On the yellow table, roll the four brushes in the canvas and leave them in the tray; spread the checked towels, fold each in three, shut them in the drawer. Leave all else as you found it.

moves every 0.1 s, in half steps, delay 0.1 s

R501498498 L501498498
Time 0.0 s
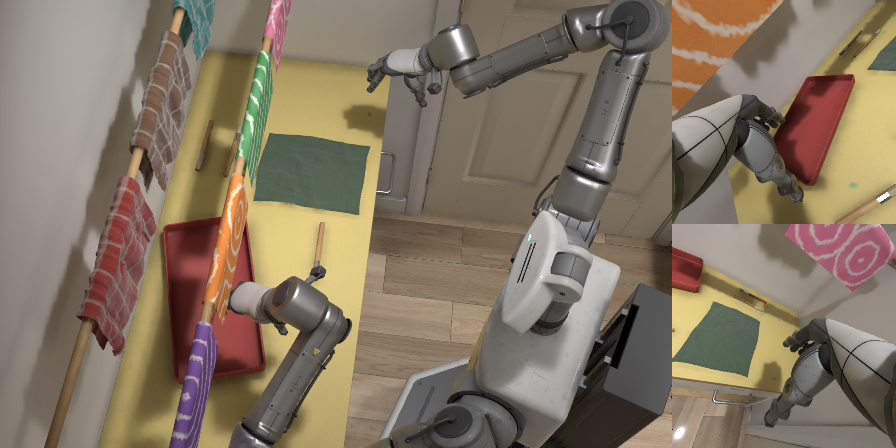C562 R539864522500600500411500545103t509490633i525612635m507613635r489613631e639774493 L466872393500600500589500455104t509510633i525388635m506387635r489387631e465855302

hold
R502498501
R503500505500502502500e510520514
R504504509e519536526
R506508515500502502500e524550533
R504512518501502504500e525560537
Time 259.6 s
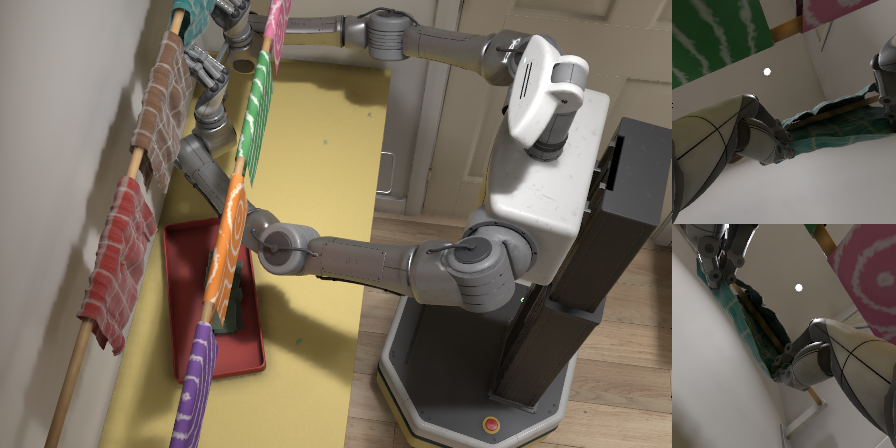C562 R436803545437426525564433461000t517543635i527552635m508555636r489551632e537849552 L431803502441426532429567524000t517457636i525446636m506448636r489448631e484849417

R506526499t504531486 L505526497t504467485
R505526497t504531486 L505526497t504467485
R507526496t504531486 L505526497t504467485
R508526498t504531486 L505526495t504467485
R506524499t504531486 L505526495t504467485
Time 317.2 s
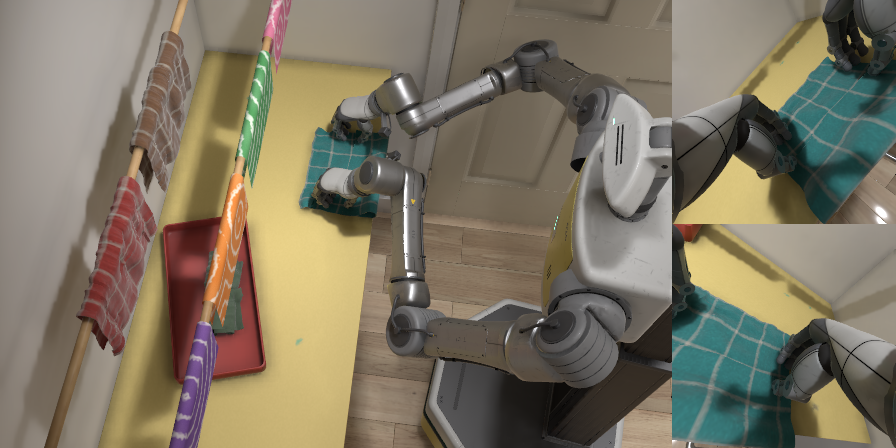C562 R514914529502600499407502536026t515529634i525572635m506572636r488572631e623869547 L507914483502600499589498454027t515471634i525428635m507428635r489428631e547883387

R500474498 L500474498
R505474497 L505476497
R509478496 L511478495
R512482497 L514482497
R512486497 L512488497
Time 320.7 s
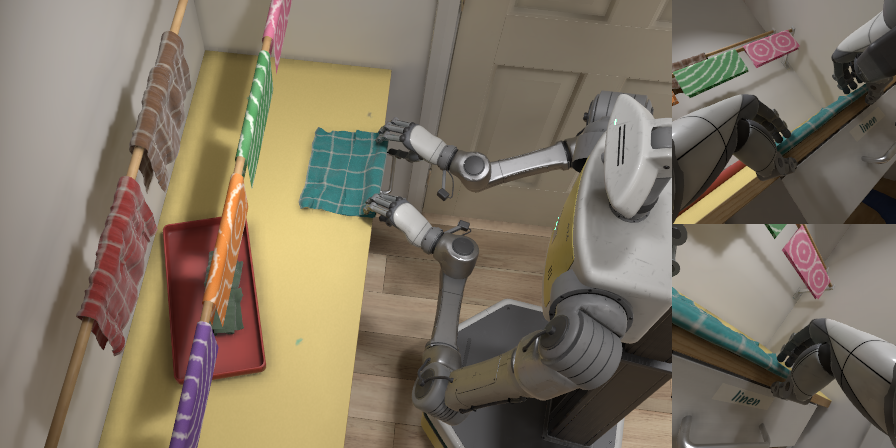C562 R536919525435564540445423533033t515526634i525576635m506576636r488576631e669895512 L530920478437564544553577463034t515474634i525424635m507424635r489424631e560898360

R496514499 L494514499
R498510499 L496510499
R500506498 L498506499
hold
L501500498m500500501
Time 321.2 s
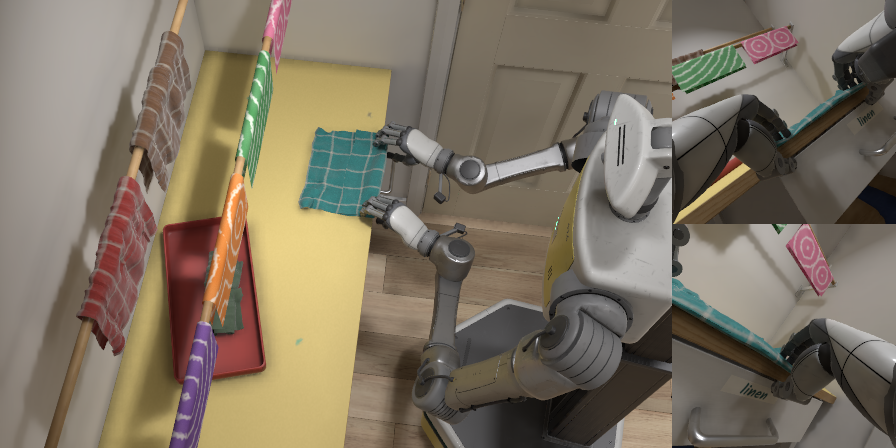C562 R535922525435564540445423533033t515526634i525576635m506576636r488576631e667896512 L529923478437564544553577463034t515474634i525424636m507424635r489424631e560898361

hold
Rm500499500
Rt500502500i500498500m500497500r500499500 Lt500498500i500502500m500502500r500501500
R502496500t501505500i500495500m500494500r500496500 L501498498t501496500i500506500m500505500r500505500
R504494499 L504496499t501496500m500506500
R504494499t501504500i500495500m500494499r500496500 L504494501t501496500i500506499m500506499r500505500
R504494499t501503500i500494500m500493499r500496500 L506494501t501497500i500507499m500507499r500505500
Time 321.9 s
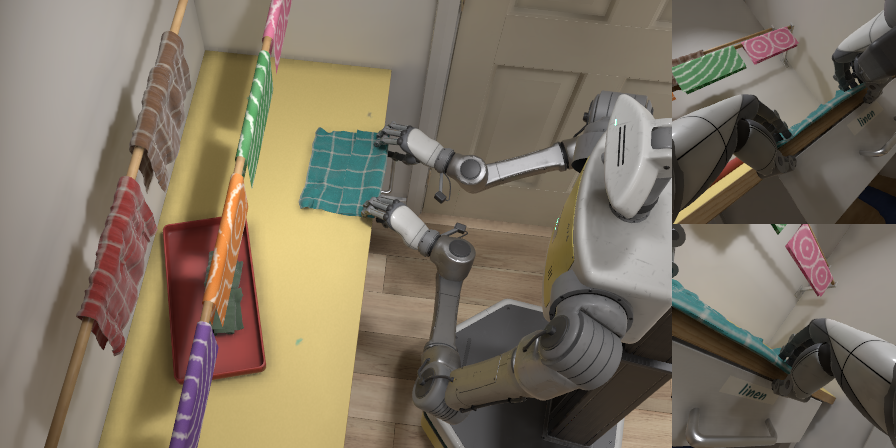C562 R535922525435564540445423533026t515530634i525572636m506573636r488573631e667895512 L529922478437564544553577463028t515470634i525427636m507426636r489428631e560898361

R506494501t500503500i500494500r500496500 L506494501t500497500i500506499m500507499r500505500
R506494501t500503501i500494500m500494500r500496500 L506494499t500497500i500505500r500505500
R506494501t500503500i500493499m500494499r500496500 L506494499t500497500i500505500m500506499r500505500
R504494499t501504500i500493499m500494499r500496500 L506494501t501497500i500504500m500506499r500505500
R506494499t501505500i500493499m500493499r500496500 L504494501t501496500i500505500m500505500r500505500
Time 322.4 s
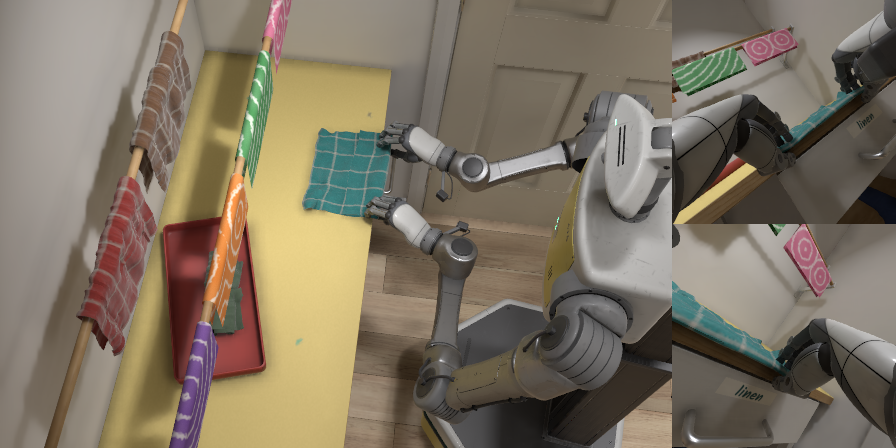C562 R536921525435564540445423533014t516535634i525565636m506566636r488567631e668895512 L530921479437564544553577463016t516466634i525434636m507433635r489436631e561898361

R506494501i500494500r500496500 L504494501i500505500m500505500r500505500
R502494501t501504500i499494500m500494500r500496500 L502494500t501496500i500506500m500505500r500505500
R499494502t501505500i499493500m500495500r500496500 L500494500t501496500i499507499m500506499r500505500
R498494500t501505500i499492499m500494500r500496500 L500494500t501495500i499508499m500506499r500505500
R500494500t501506500i500491498m500493499r500496500 L500494500t501494500i499508499m500507499r500505500
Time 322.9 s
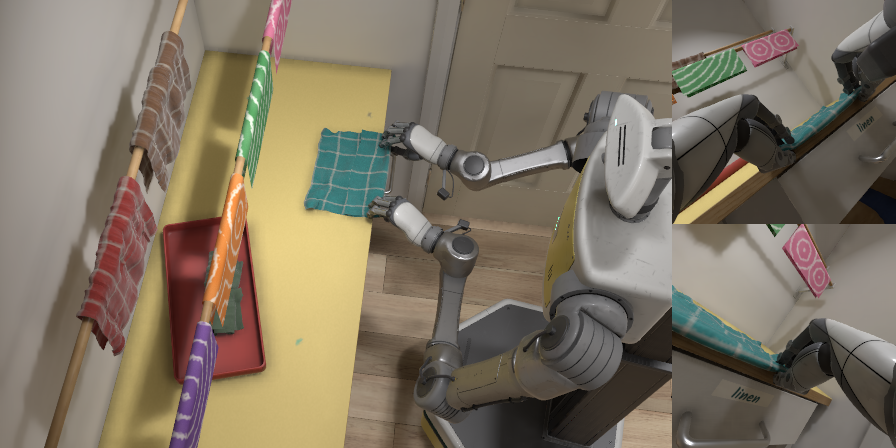C562 R537919526435564540445423533003t517539635i525559637m507559636r488561631e669894512 L531920479437564544553577463008t516463635i525440636m507439636r489443631e561898362

Rm500493499r500496500 Lt501493500i500507499r500505500
Rt501510497i498492498m500496498r500494500 Lt501496499i500507498m499507499
Rt503523492i496487495m499493496r500494500 Lt501493498i499504499m499503499
Rt504533487i494481492m499490495 Lt502482494i497509497m499506497
R500500498t504534485i494479491m499489495 Lt504471489i496514494m499509495
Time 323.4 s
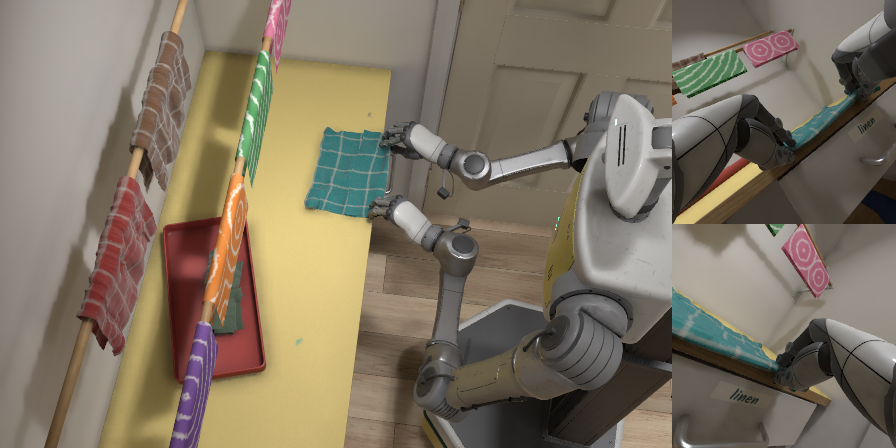C562 R537919526435564540445423533000t517541635i527557637m507556636r488553631e669894512 L531919479437564544553577463004t516463636i526444636m506442637r489448632e561898362

Rt504533486 Lt504468486i495517492m499510495
Rt504533486 Lt504470487
Rt504533486 Lt503472488i493516493
Rt504533486 Lt503473488i492514494
Rt504533486 Lt503473487m500510495
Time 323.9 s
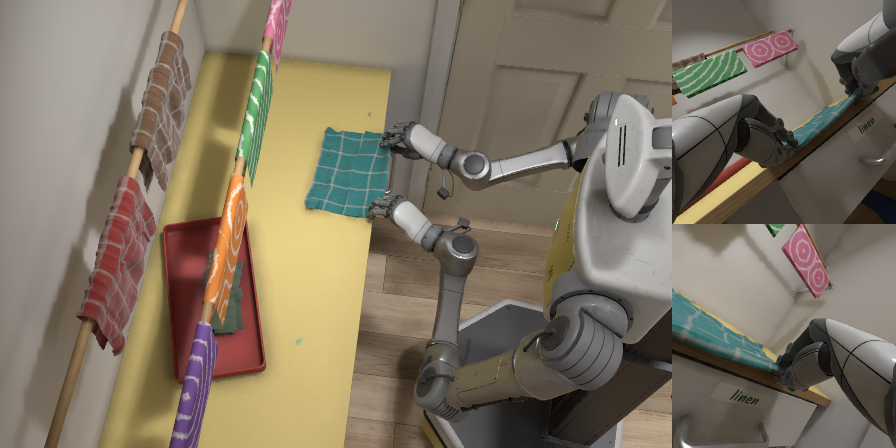C562 R537919526434564540445423533000t517541635i525556636m507556636r488552631e669894512 L531919479437564544553577463000t518455634i530447635m505443636r489448632e561898362

Rt504533486 Lt503473488r500500499
Rt504533486 L503498497t501483492i494506497m501503497r500495500
Rt504533486 L505498495t499503498i496492500m501491499r500489500
Rt504533486 L505496495t497517500i497478501m501483500r500478500
Rt504533486 L503496495t497520501i499479500m500482500r500482500
Rt504533486 L499498496t497517501i499482498r500488500
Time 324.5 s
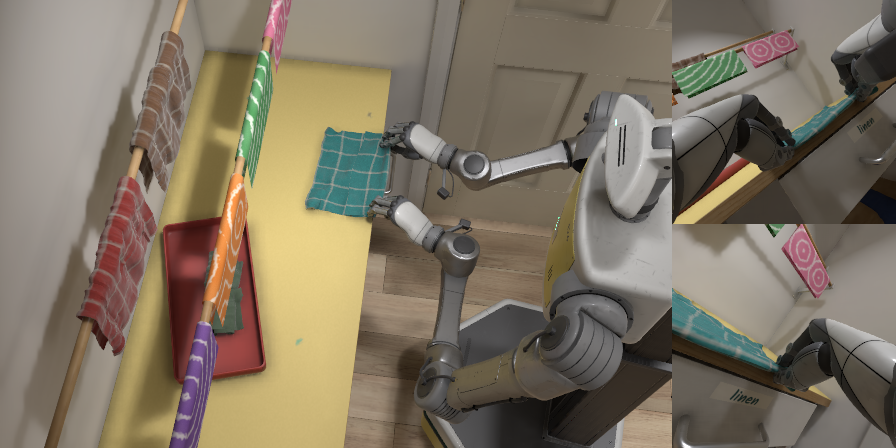C562 R537919526434564540445423533000t517541635i525556636m507556636r488552631e669895512 L531919479437564544553577463006t517459633i526440636m507435635r489437632e561899361

Rt504533486 L493500498t499507500i499494499m500496500r500495500
Rt504533486 L487502499t500501500
Rt504533486 L485504499
Rt504533486 L487504499
Rt504533486 L491504498
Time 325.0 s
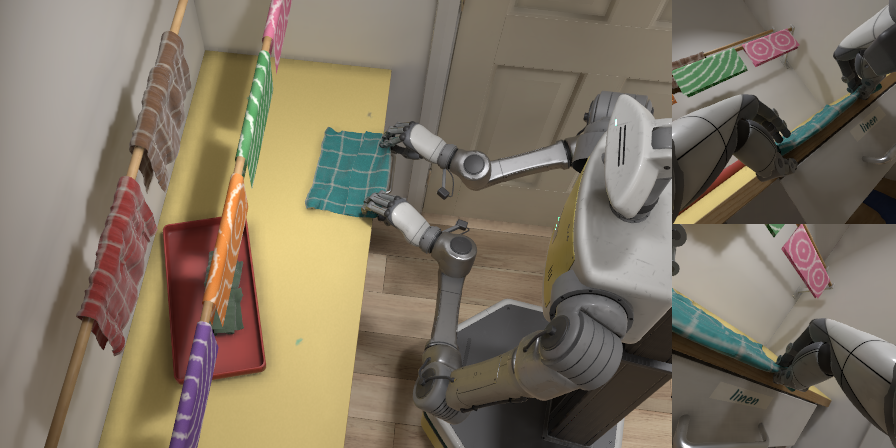C562 R537919526434564540445423533000t517541635i525556636m507556636r488552631e669894512 L529919479437564544553576463035t514475634i525424635m507424635r488424632e560898361

Rt504533486 L496506499
Rt504533486 L500508498e493498504
Rt504533486 L502508500
Rt504533486 L500510498
Rt504533486 L501508498
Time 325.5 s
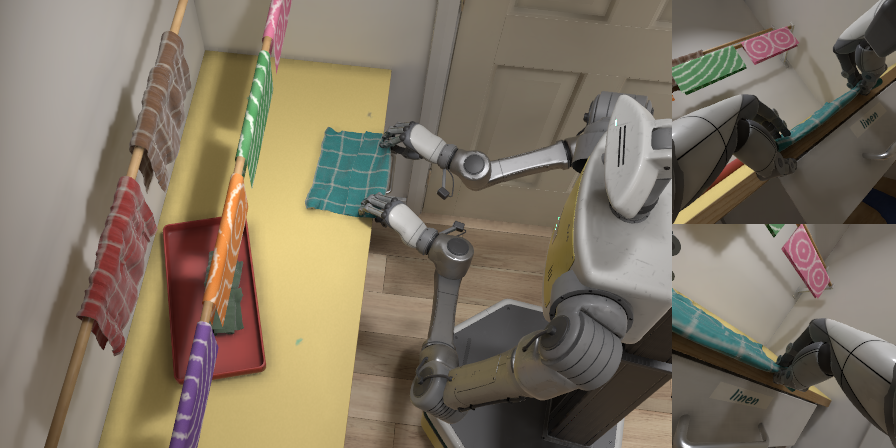C562 R537919526434564540445423533000t517541635i525556636m507556636r488552631e669895512 L528922479437564544553577463034t514474634i525424635m507424635r488424632e559898361

Rt504533486 L501506498
Rt504533486
Rt504533485 L500502498
Rt504533485
Rt504533486
Rt504533486 L502500500t500498500m500502500r500502500
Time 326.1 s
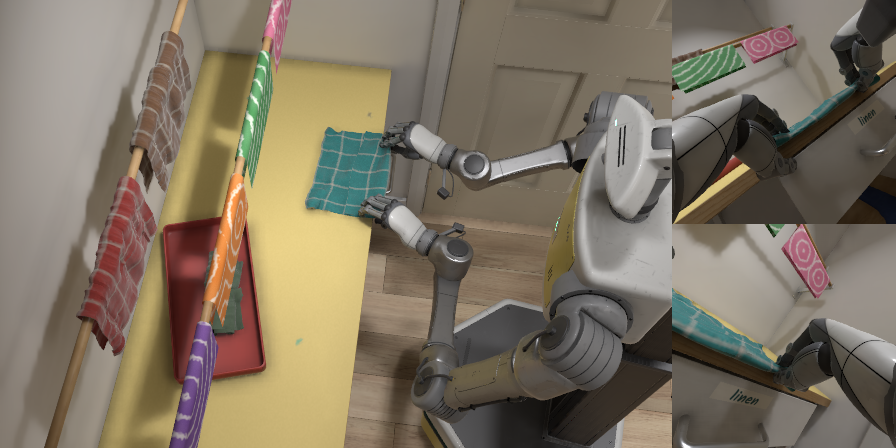C562 R537918526434564540445423533000t517541635i525556636m507556636r488552631e669895512 L528923479437564544553577463035t514474634i525424635m507423635r488424632e559898362

Rt504533486 L504498499t501495500i500504500m500505500r500506500
Rt504533486 L508496500
Rt504533486 L510494500t501496500i500504500m500506499r500506500
Rt504533485 L510494500t501496500i500505500m500506499r500506500
Rt504533485 L510494500m500506499r500506500
Rt504533486 L512494499t500497500i500505500m500506500r500506499
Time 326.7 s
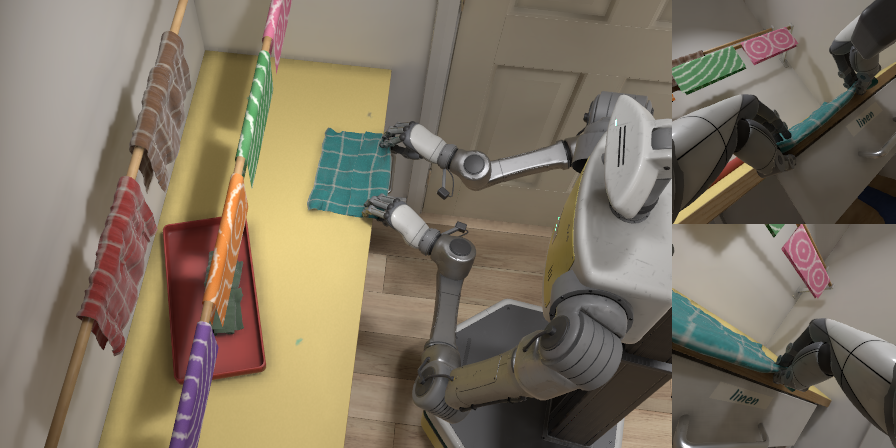C562 R537919526434564540445423533000t517541635i525556636m507556636r488552631e669895512 L530922479437564544553577463025t515469634i525428635m507428636r488431632e560898362

Rt504533486 L512494499t500497500i500505500m500505500r500507499
Rt504533486 L510494500t501497500i500505500m500506500r500507499
Rt504533485 L504496501t501497500i500505500m500506499
Rt504533485 L500496502t501496500i500505500m500506499r500506500
Rt504533486 L498494500i500505500m500506499r500506500
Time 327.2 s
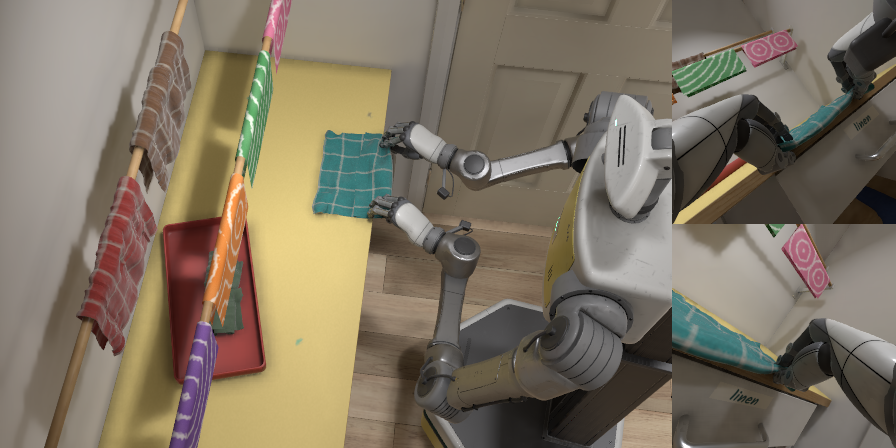C562 R537918526434564540445423533000t517541635i525556636m507556636r488552631e669895512 L532921479437564544553577463013t516464634i525435636m507434636r488438632e561899362

Rt504533486 L498494500t501496501i500506500m500506500r500506500
Rt504533486 L498496500t501496500i500506500m500505500r500507499
Rt504533485 L498496500t501495500i500506500m500506500r500507499
Rt504533485 Lt501494500i500507499m500507499
Rt504533485 Lt501494500i500507498m499507499
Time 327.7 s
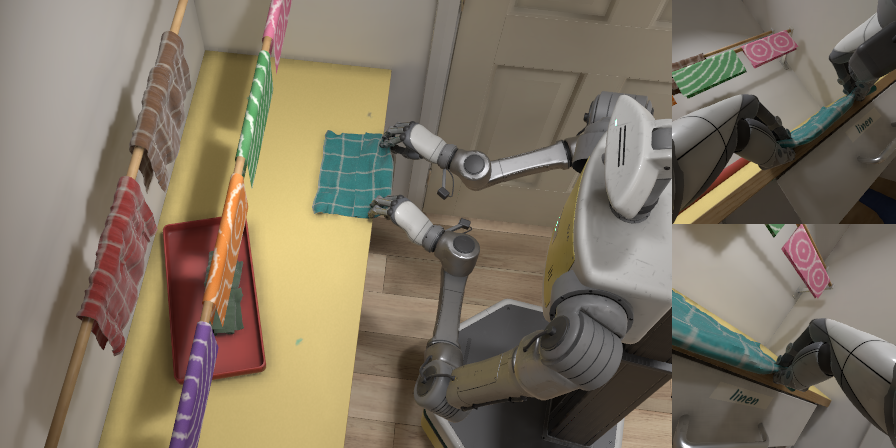C562 R537918526434564540445423533000t517541635i525556636m507556636r488552631e669895512 L531920480437564544553577463003t517460635i525442636m507440636r488444633e561899362

Rt504533486 Lt501491498i499506498m499505498
Rt504533486 Lt503479492i497512495m499509495r501505498
Rt504533486 Lt504469487i495517493m499513494r501506497
Rt504533485 Lt504467485i494519492m499513494r501507497
Rt504533485 Lt504467485m499513494r500506497
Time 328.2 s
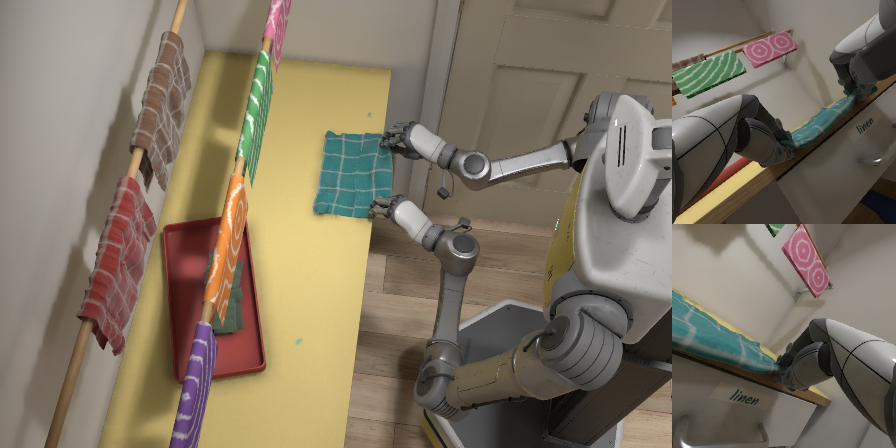C562 R537918526434564540445423533000t517541635i525556636m507556636r488552631e669895512 L531919480437564544552577463000t517459635i524445636m506442637r489447632e561899362

Rt504533485 Lt504467485
Rt504533486 Lt504467485
Rt504533486 Lt504467485
Rt504533486 L501502498t504467485
R508498498500500498500t504533485 L507498496500500498500t504467485
R516496498499498496500t504533485 L515494494499500496500t504467485
R526494498497498495500t504533485 L525490494497500495500t504467485
R532488496497498495500t504533485 L532488495497498495500t504467485
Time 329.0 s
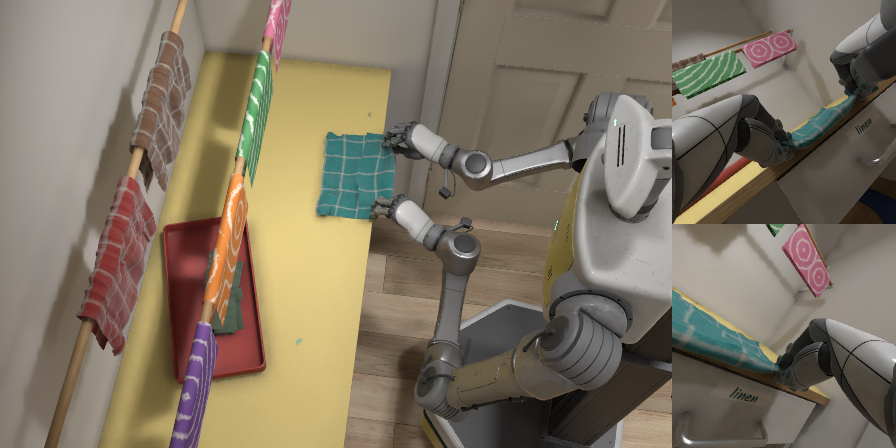C562 R538919526435565539444424533000t517541635i525555636m507556636r488552631e670894512 L533919479438565544553576462000t517459635i527447635m507443637r489451630e561899362

R542490494497500495500t504533485 L539488493497498495500t504467485e519508504
R544492494497500495500t504533485 L546492493497498495500t504467485e519508504
R546494493496498493500t504533485 L545494491494498493500t504467485
R543494492496498493500t504533485e537474510 L544496494494498493500t504467485
R535494494496498493500t504533485 L538494495496500493500t504467485
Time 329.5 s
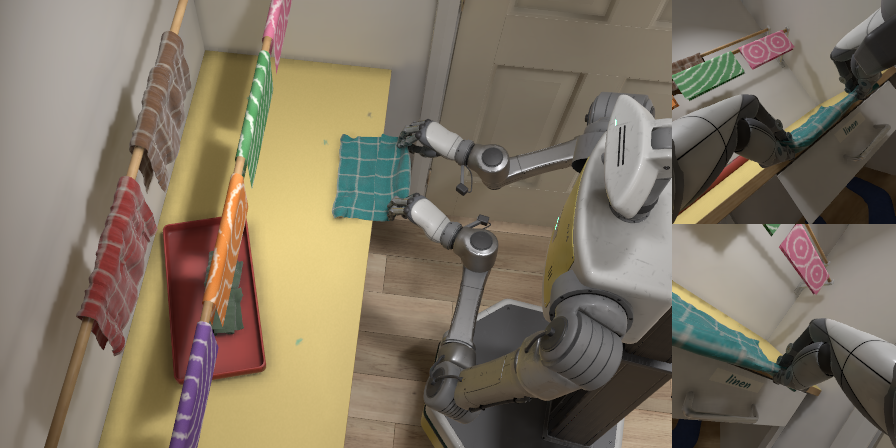C562 R548917525438570536439429535000t517541635i525555636m507555636r488552631e680889513 L543917478441570540558571460000t517459635i527447635m506443637r489452629e567902362

R526494496496498493500t504533485 L528494495496498493500t504467485
R512484499495498489500t504533485 L512486497493498489500t504467485
R500474500492498485500t504533485 L500476500490498486500t504467485
R488464501490496482500t504534485 L490466500488496482500t504467485
R482462502489496480500t504534485 L484460502488496482500t504467485
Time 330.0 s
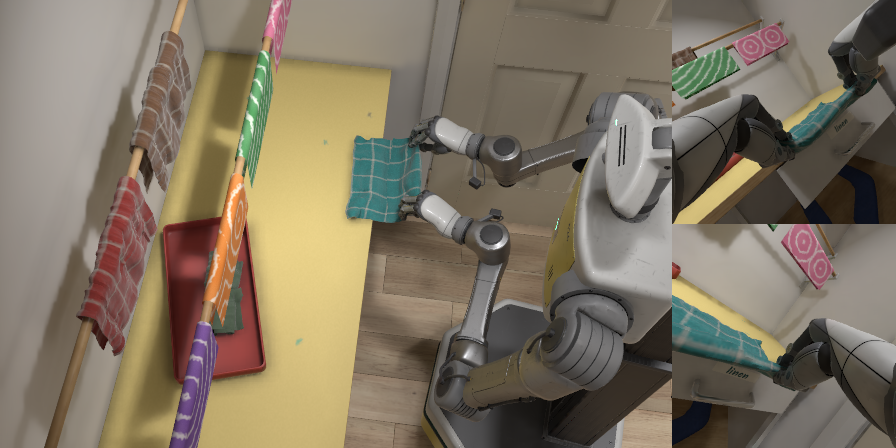C562 R554914524444577531432436537000t517541635i525555636m507555636r488552631e684884518 L548914477447577535564563457000t517459635i527447635m506443637r489452629e571903364

R478462503491496480500t504534485 L478462503488496482500t504467485e491492531
R474466502491496480500t504534485 L474466502488496482500t504467485e487490532
R470470503491496480500t504534485 L470470503490496482500t504467485e485488532
R466474504491496481500t504533485 L466474504490496482500t504467485
R466482504491496481500t504534485 L464482504488496482500t504467485
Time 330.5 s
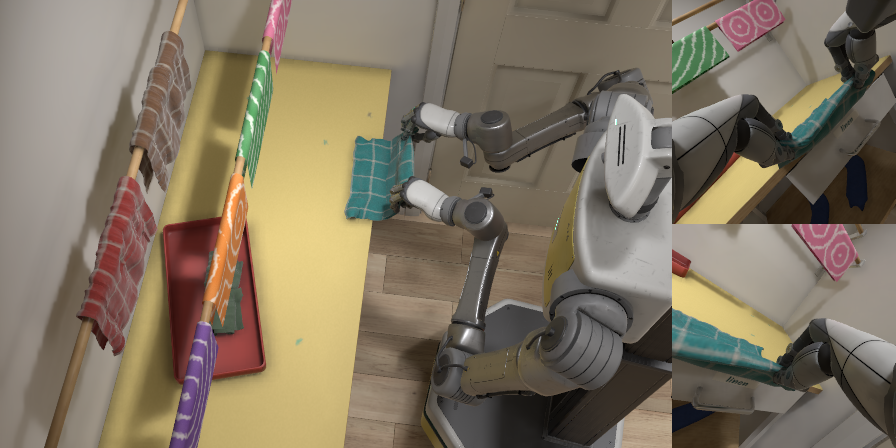C562 R548906525458588521421453540000t517541635i525555636m507555636r488552631e672876534 L542906478460588525575547454000t517459635i527447635m506443637r489452629e570901371

R464488504491496480500t504534485 L464488504488496482500t504467485
R462494505491496478500t504534485e432466549 L464494504489496480500t504467485
R462496505491496478500t504534485 L462496503489496480500t504467485e465476527
R462498505489496480500t504533485 L460498503489496480500t504467485e448468523
R462500503489496480500t504534485 L460500503489496480500t504467485e454468523
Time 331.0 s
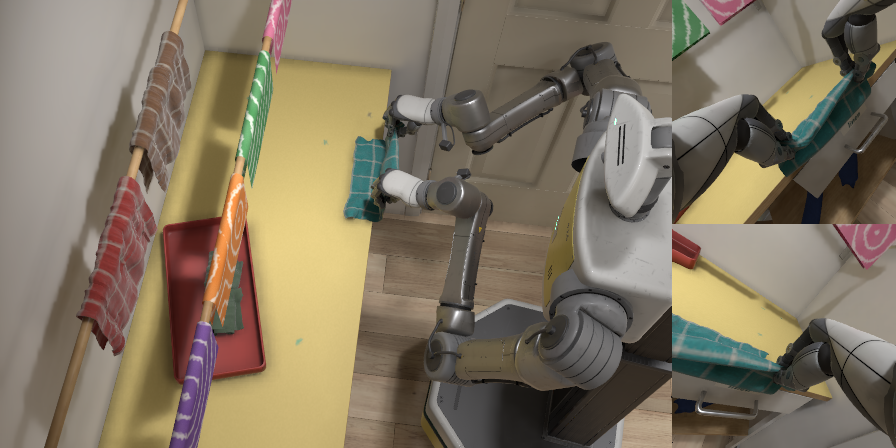C562 R539905526475596512413472540000t517541635i525555636m507555636r488552631e654869546 L533905480476596514583528452000t517459635i527447635m506443636r489452629e565897379

R462502505491496481500t504534485 L464504503490496482500t504467485e458470520
R464506504494496483500t504534485 L466508504490496486500t504467485e456470515
R466514504494496483500t504534485 L466514502492498485500t504467485e464474513
R468518504494496485500t504534485 L467520502492498485500t504467485
R474522502495496487500t504534485 L473524500493498487500t504467485
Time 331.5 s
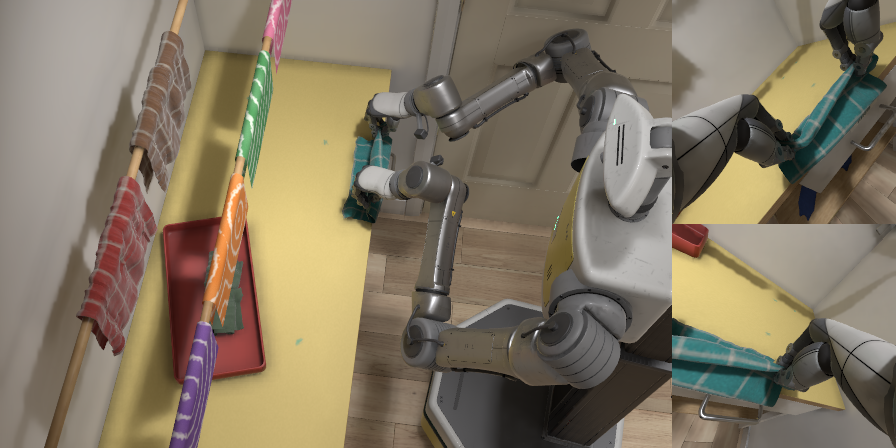C562 R530907527491600504408490538000t517541635i525555636m507555636r488552631e639864551 L524907481491600505588510453000t517459635i527447635m506444636r489452629e554890383

R480524501495498489500t504534485 L478526501493498489500t504467485
R486522501496498491500t504534485 L485522499496498491500t504467485e489490505
R492516500497500495500t504534485 L492518500499498494500t504467485e484490500
R498508499t504534485 L498510499500500498500t504467485
R501502498500500498500t504534485 Lt504467485
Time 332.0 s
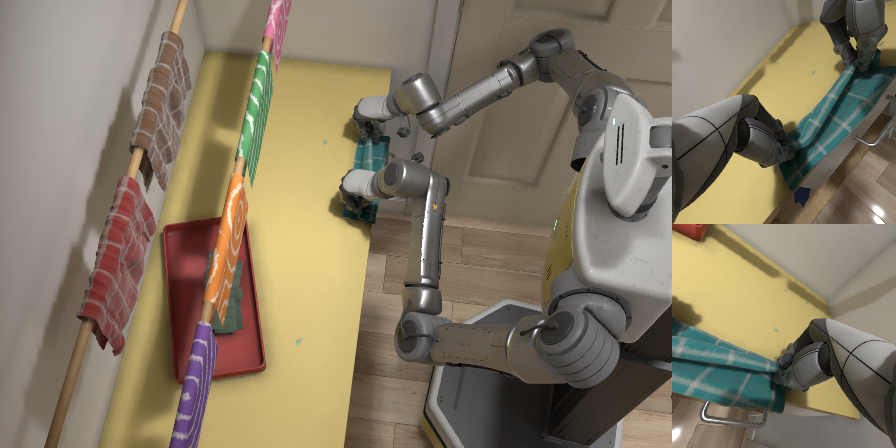C562 R525913528501600500407501536000t517541635i525555636m507555636r488552631e631865551 L519913481501600500589499455000t517459635i527447635m506444636r489452629e551887385

Rt504533485 Lt504468485
Rt504533485 Lt504468485
Rt504534485 Lt504468485
Rt504534485 Lt504468486
Rt504533486 Lt504468486i494517492
R498498500t502523491i498489496m499497497r500505501 L498498499t502478491i496509496m500504496r500494501
R494498501t500503497i500508501m500510499r500516501 L494498499t500498497i499493500m500491499r500488501
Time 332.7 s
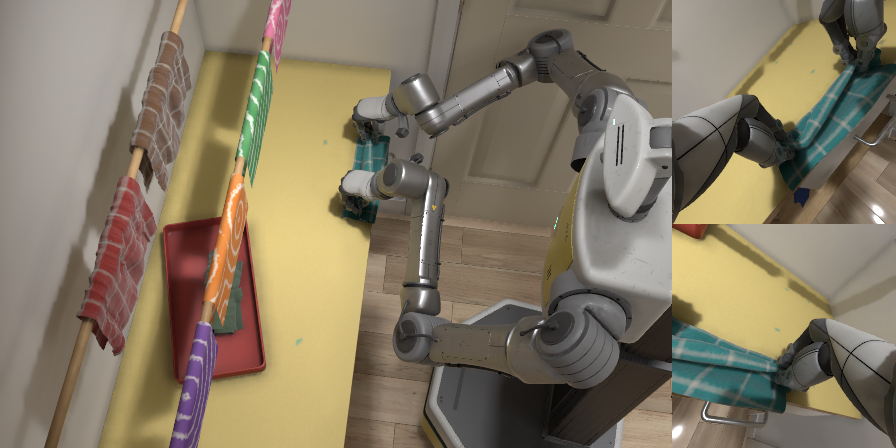C562 R525914528502600499407502536000t517541635i525555636m507555636r488552631e631865551 L519914481501600499589499454000t517459635i526446636m506444636r489452629e551887385

R492498502t498489499i500516500m500516500r500519500 L492498502t498513499i500485500m500484499r500476502
R492498502t498486499i499519500m500515500r500513500 L492498502t497517500i500482499m500485500r500481501
R492498502t498486500i499514498m500511500r500509499 L494498501i499484499m500488500r500487501
R492498502t499494500i500507499r500505500 L494498501t499506500i500493499m500495500r500495500
R494496501 L495498503t500501500i500499500
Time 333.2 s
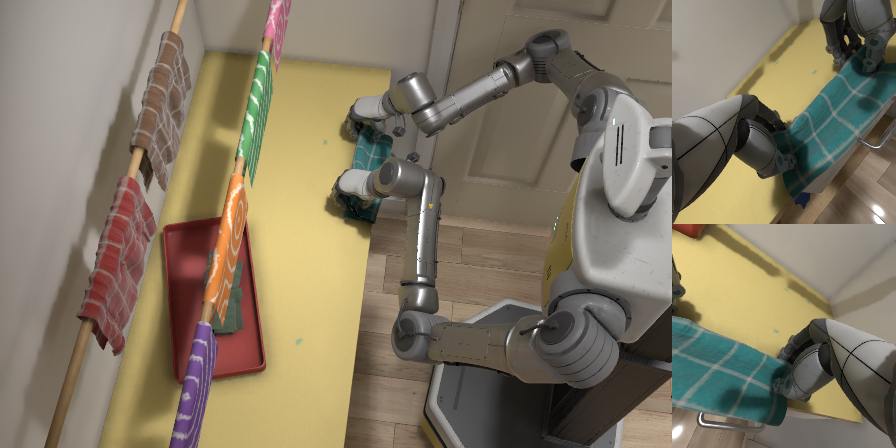C562 R523914529502600499407502536027t515529634i525573636m507571635r488571632e629865551 L517914482501600499589498454028t515472634i525427635m507428635r489428631e550886386

R494496499 L495498503
L496498501
R500498498
L501496498
hold
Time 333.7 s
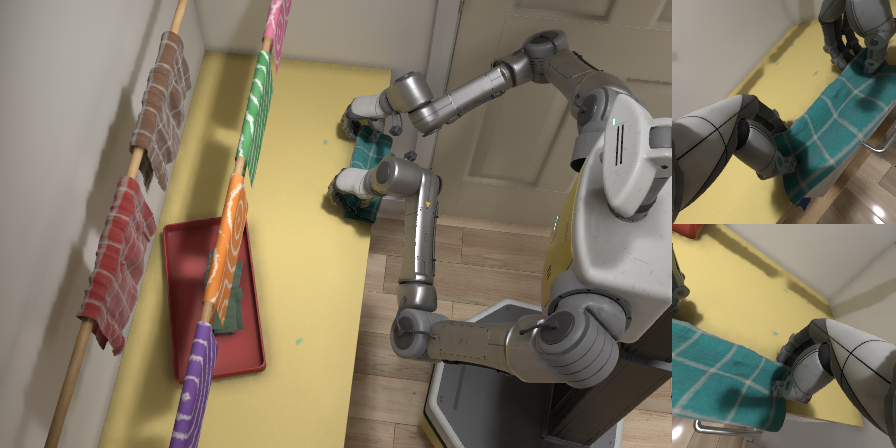C562 R521914529502600499407502536030t515527634i525574636m507574635r488574632e628865550 L516914483501600499589498454031t515473634i525426635m506426635r489426631e549886386

hold
R496498499 L496498499
R488498501 L487498499
R480498501 L480498501
R478496501 L478498501
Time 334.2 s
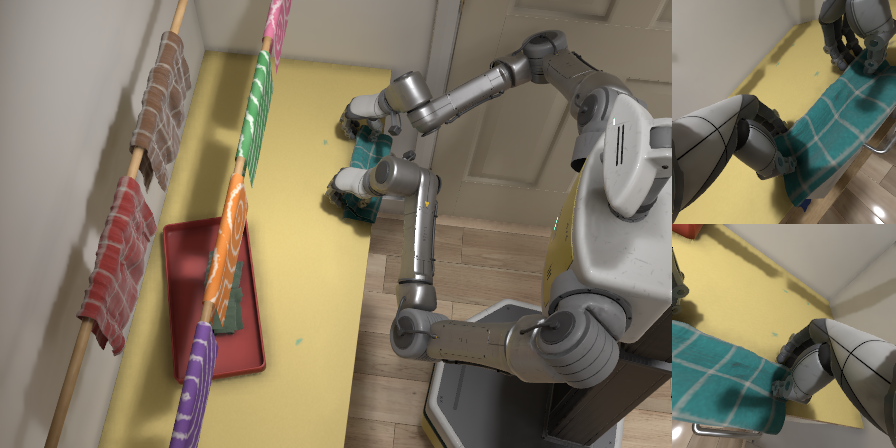C562 R520914529502600499407502536030t515527634i525574636m507574635r488574632e627865550 L514914483501600499589499454031t515473634i525426635m506426635r489426631e549885387

R479496499 L480498501
R484496500 L484496500
R487488499 L487490499
R492480500 L491480498
R496474499 L496474499
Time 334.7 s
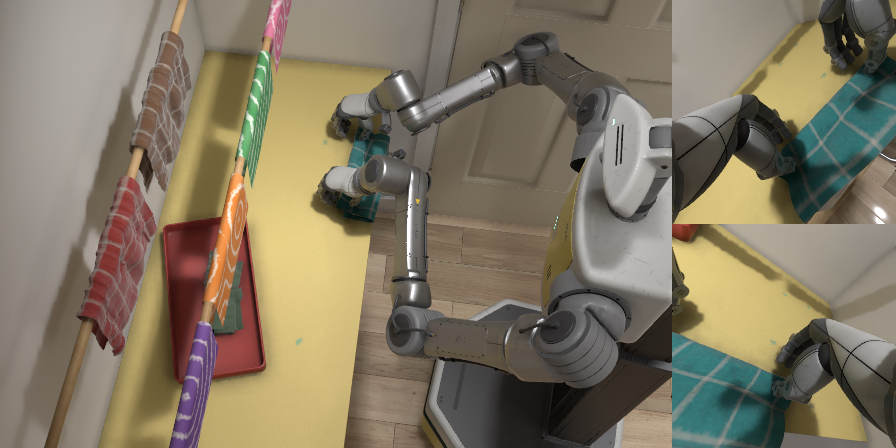C562 R515913530502600499407502536030t515527634i525574636m507574635r488574632e622865549 L509913484501600499589498454031t515473634i525426635m506426635r489426631e547883387

R500474498 L500474498
R505474497 L505476497
R512476497 L512478497
R514480497 L514482497
R512486497 L512486497
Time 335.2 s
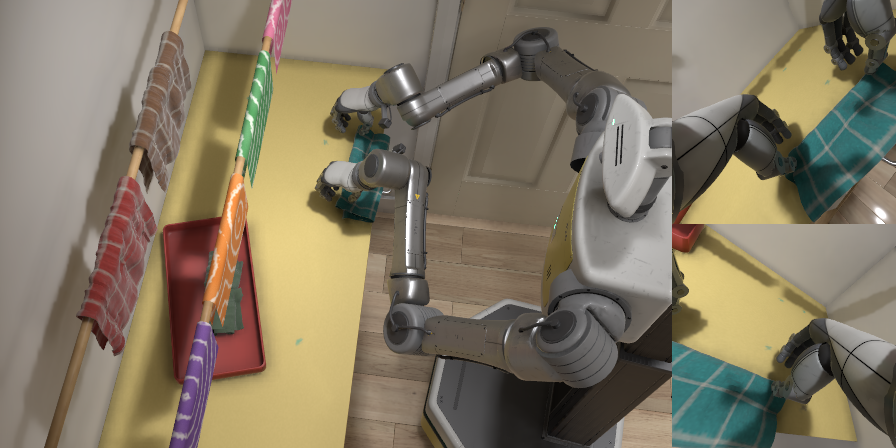C562 R515907530502600499407502536030t515527634i525574636m507574635r488574632e622863551 L509907484501600499589499454031t515473634i525426635m506426635r489426631e546882388

L507492496
hold
hold
hold
R509496496503500505500m500501500r500501500 L505496497503500503500t500502500i500498500m500498500r500498500e495498495
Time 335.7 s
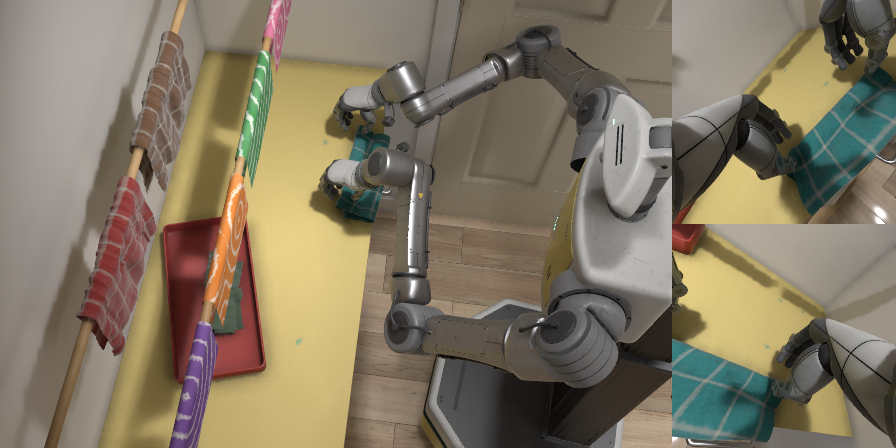C562 R516906530502600499407502536030t515527634i525574636m507574635r488574632e623862551 L511906483501600499589499454031t515473634i525426635m506426635r489426631e546882388

R519492493505502511500 L509494494504502507500
R531492493509504519500 L514492489507504513500r500498500
R539492491509504522500e558516494 L517490486510504516500
R544496487510504524500 L519492485510504518500
R544496485510504526500 L519492485510504518500
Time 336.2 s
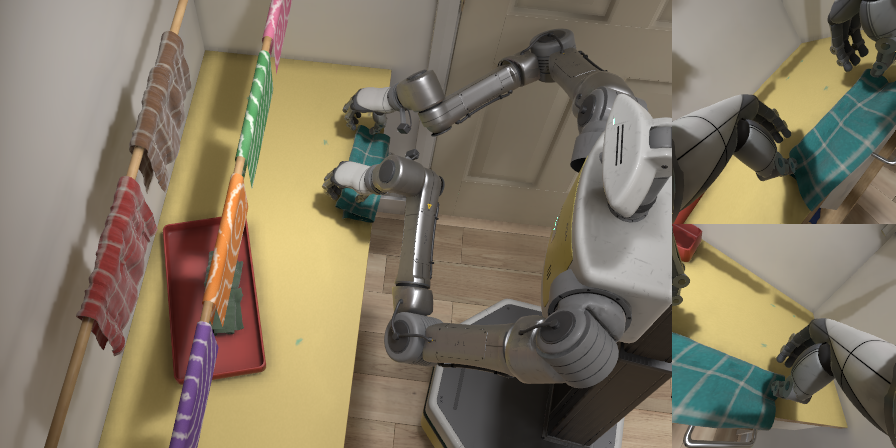C562 R522904529488599505408487538031t515527634i525574636m507575635r488575632e632865551 L513904482492599505587510453034t514474634i525424635m507424635r489424631e546884384

R544500485512504526500 L519494485510504518500
R546500485512504526500 L521494487510504518500
R548504484512506524500 L521498487509504519500
R552506484512506524500e573534460 L522498489510504516500
R555516483512506526500e583536449 L524500488510504516500
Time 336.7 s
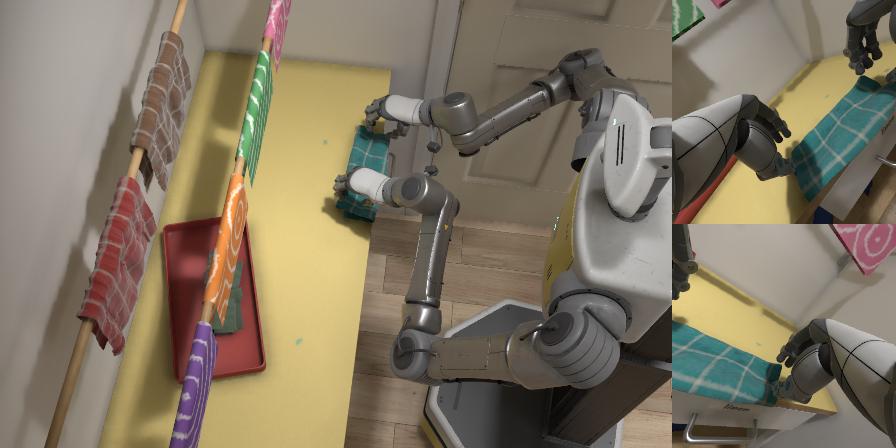C562 R533904526467593516416463539031t515527634i525574636m507575635r488575632e650873544 L518903479476596514582528451034t514474634i525424635m507424635r489424631e549889376

R561526479512506526500 L524500488510504518500
R565538478512506524500 L526500490512504518500
R562546477514506523500 L528502489512504518500
R550554476514504525500e573538411 L528504489512504516500e510512475
R536558477512504524500e552534418 L528504489510504516500e509510475
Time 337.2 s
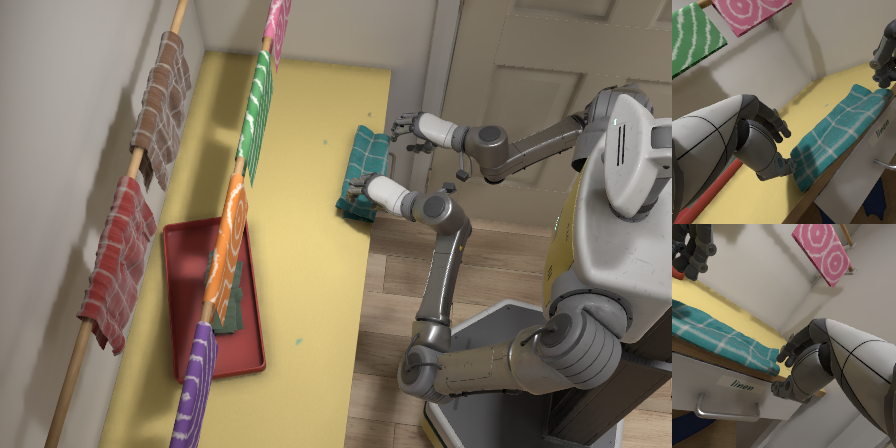C562 R547912522449581528428441538031t515527634i525574636m507575635r488575632e673883526 L524903477462589525575546452034t514474634i525424635m507424635r489424631e553893368

R520560479511500520500e530528435 L528506489510504518500e510510475
R507560480508496517500e511520460 L532506488512504518500e515512476
R501562479508492515500e494512485 L533506490512504518500e515512478
R499564480508492515500e484508502 L531508491512502516500e516510480
R498554482505492511500 L527508492509502512500
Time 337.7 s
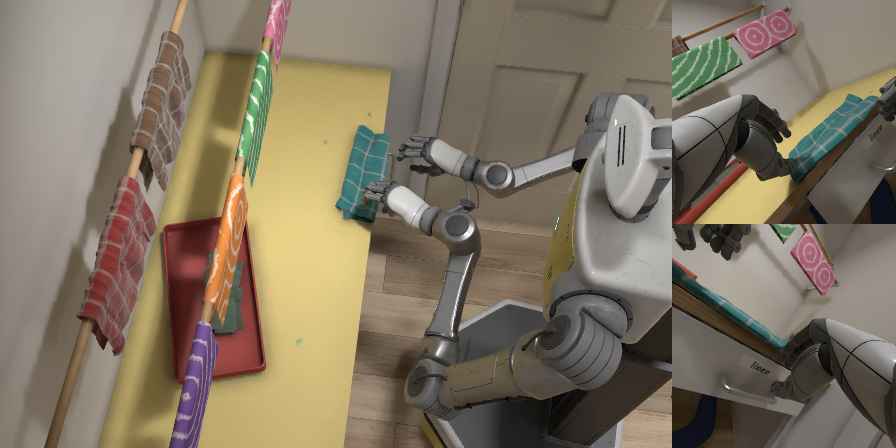C562 R550927517435568534439427531031t515527634i525574636m507575635r488575632e680889512 L531904475449579535565561455034t514474634i525424635m507424635r489424631e556896362

R497538486502494508500 L521504495506502509500
R500520490501496504500 L512502497503502505500
L505500497
hold
hold
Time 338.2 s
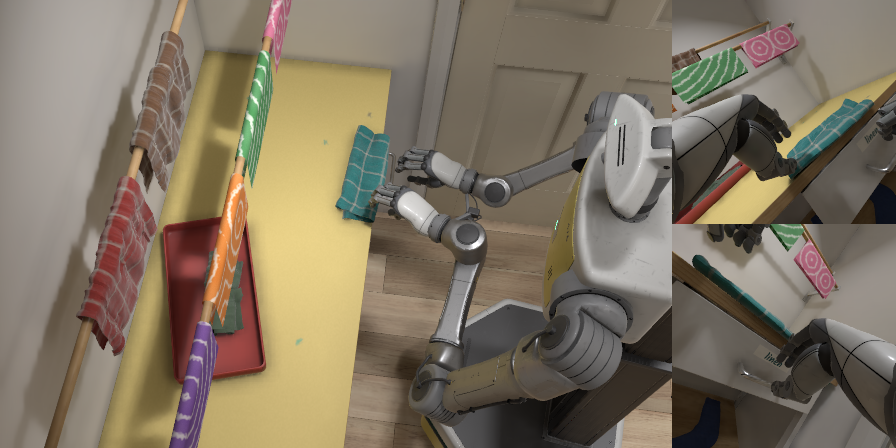C562 R549935514430564533442423527031t515527634i525574636m507575635r488575632e677890514 L534905475445574539561567457034t514474634i525424635m507424635r489424631e558897359

hold
R498504500
R494510501
R490516502
R489520505
R487518505
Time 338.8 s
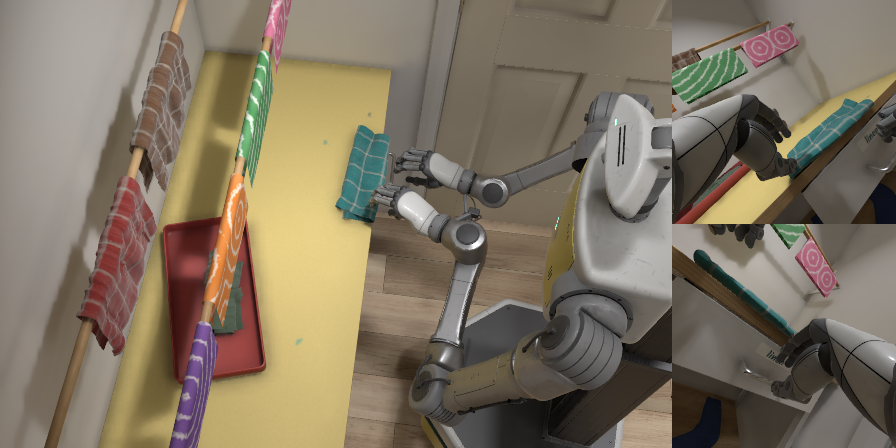C562 R548937515431564532442423527031t515527634i525574636m507575635r488575632e675891514 L534905475445574538561567457034t514474634i525424635m507424635r489424631e558897359

R487516505
R489514505
R489514505
R488512503
R488510503
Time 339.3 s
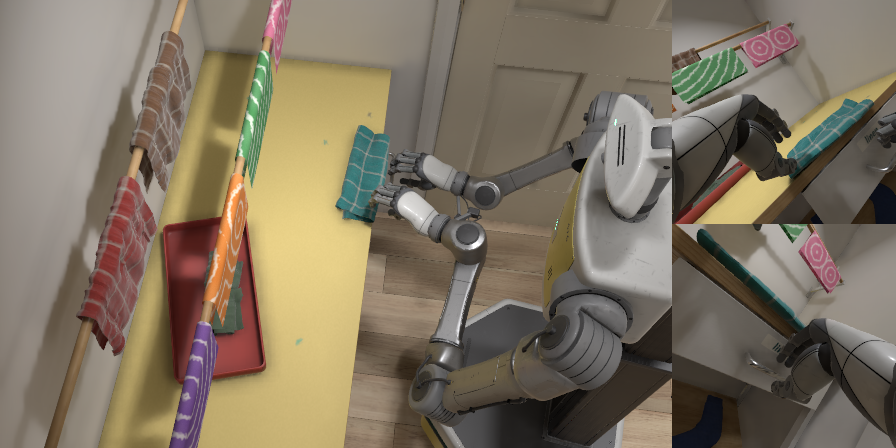C562 R545942517431564533442423527031t515527634i525574636m507575635r488575632e670893515 L534905475445574538561567457034t514474634i525424635m507424635r489424631e558897359

R489510505
R489506505
R490504502
R494502501
hold
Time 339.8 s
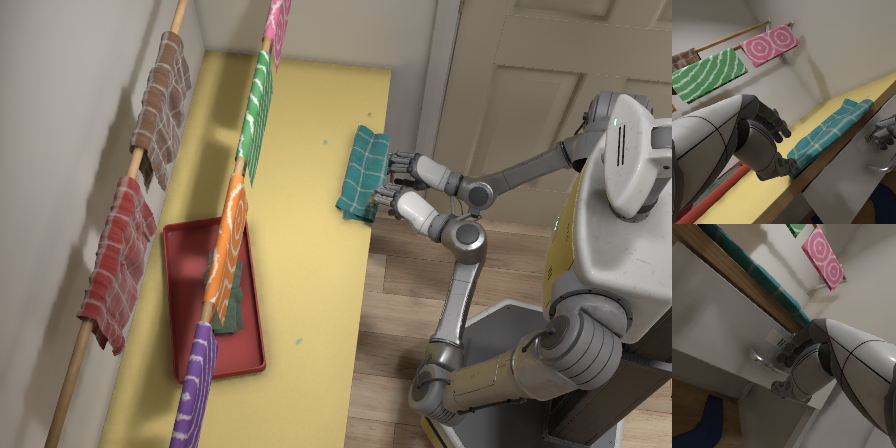C562 R542944518431564533442423527031t515527634i525574636m507575635r488575632e666894515 L534905475445574538561567457034t514474634i525424635m507424635r489424631e558897359

hold
hold
Rt501503500i500495500m500497500r500496500
Rt501505500i500494500m500495500r500494500
Ri500494500
Rt501504500i500494500m500495500r500494500
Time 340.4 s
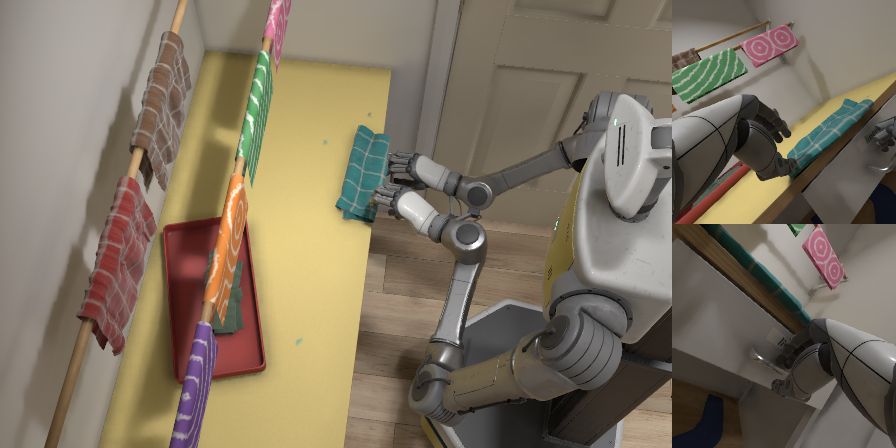C562 R541944518431564532442423527023t515531634i525569636m507572635r488571632e666894515 L534905475445574538561567457034t514474634i525424635m507424635r489424631e558897359

Rt501503500i500494500m500495500r500494500
Rt501503500i500494499m500495500r500494500
Rt501504500i500493499m500495500r500494500
Ri500494500m500495500r500499499
Rt501504500m500495500
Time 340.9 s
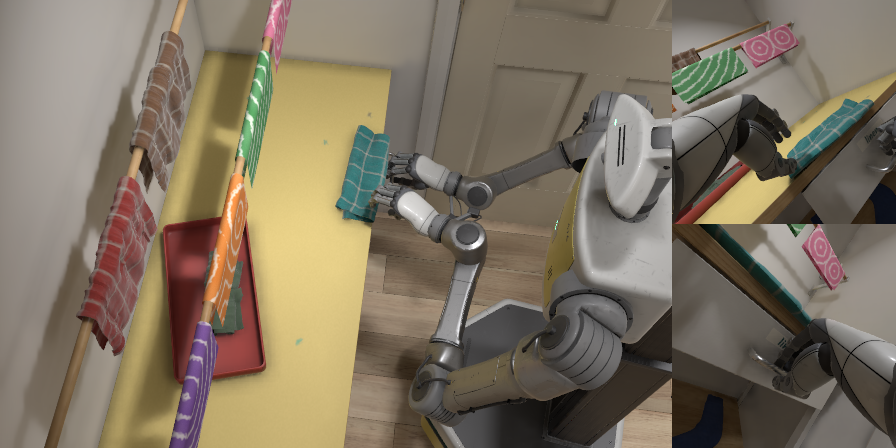C562 R541944518431564533442423527010t516536634i525560635m507565635r488564632e666894515 L534905475445574538561567457034t514474634i525424635m507424635r489424631e558897359

Rt501504500i500495500m499500500
Rt501504500i500499499m500500499
Rt501513495i498491496m500494497r500498500
Rt503526488i496483492m500488495r500496499
Rt504536481i495477489m499485494r500494498
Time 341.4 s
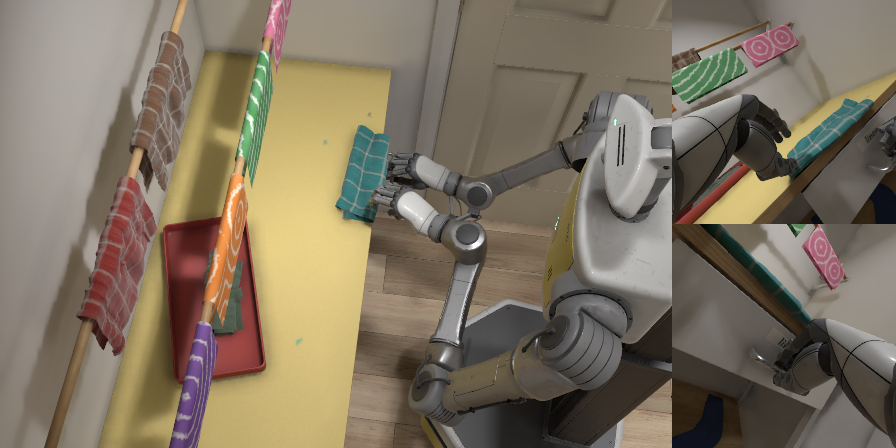C562 R541944519431564533442423527004t517540634i525558635m507564635r488565631e666894515 L534905475445574538561567457034t514474634i525424635m507424635r489424631e558897359

Rt504535482r500494498
Rt504535482
Rt504535482
Rt504535482
Rt504535482
Rt504535482
Rt504535482
Rt504535482
R505498497t503535482
R510498498t503535482
R514496497t503535482
R519496495t503535482
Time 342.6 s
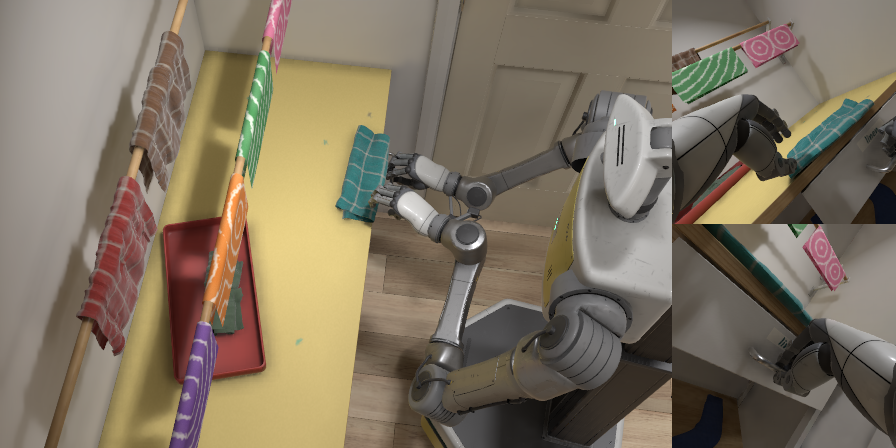C562 R541944518430564533442423527002t517540633i524557635m507562636r488564631e666894515 L534905475445574538561567457034t514474634i525424635m507424635r489424631e558897359

R523496494t503535482i496478489m499486493r501494498
R527496493t503535482
R527496493t503535482
R529496493t503534482
R531496493t502534482i495479489
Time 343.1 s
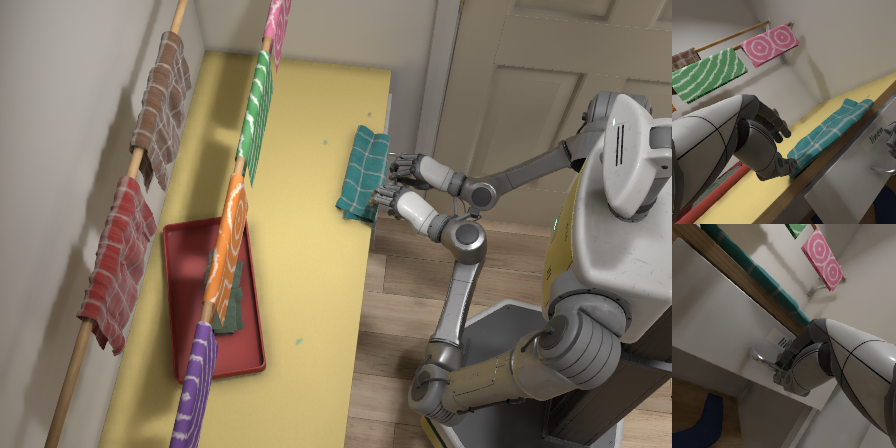C562 R544944518431564533442423527003t517541633i525557635m507563636r489564631e668893516 L534905475445574538561567457034t514474634i525424635m507424635r489424631e558897359

R535496494t502534482
R537496493t502534482
R539496493t502534482
R541496492t502534482
R543496492t502534482
